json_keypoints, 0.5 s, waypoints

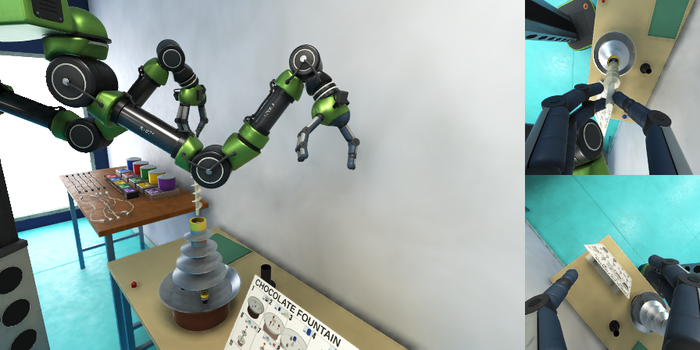R 138 -827 668, -52 -4 -85, -38 91 19, 97, tips 0 -58 146, 12 56 147, -12 56 147. L 311 -393 676, -3 0 -100, 91 -41 -3, 8, tips 0 8 145, 12 -20 146, -12 -12 146. Base. Camera -513 -872 810, 92 28 -28, 29 -96 2
{"right": {"points": [200.7, -821.8, 770.7, 160.6, -879.8, 657.3, 116.0, -774.0, 679.2], "thumb": [0.0, -57.6, 145.7], "index": [11.5, 56.4, 146.9], "middle": [-11.5, 56.2, 146.6]}, "left": {"points": [315.0, -393.0, 796.3, 323.7, -399.0, 676.0, 298.7, -387.7, 676.8], "thumb": [0.0, 8.3, 145.1], "index": [11.5, -20.4, 146.2], "middle": [-11.5, -12.4, 145.7]}, "base": [0.0, 0.0, 0.000]}

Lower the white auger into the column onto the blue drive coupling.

{"right": {"points": [200.7, -821.6, 770.7, 160.7, -879.7, 657.4, 116.1, -773.9, 679.2], "thumb": [0.0, -58.6, 145.6], "index": [11.5, 56.9, 146.9], "middle": [-11.5, 57.1, 146.9]}, "left": {"points": [317.2, -391.5, 597.2, 322.6, -396.0, 477.0, 304.3, -387.7, 477.6], "thumb": [0.0, 0.7, 141.8], "index": [11.5, -20.7, 146.3], "middle": [-11.5, -2.2, 141.6]}, "base": [-0.2, 0.1, 0.000]}
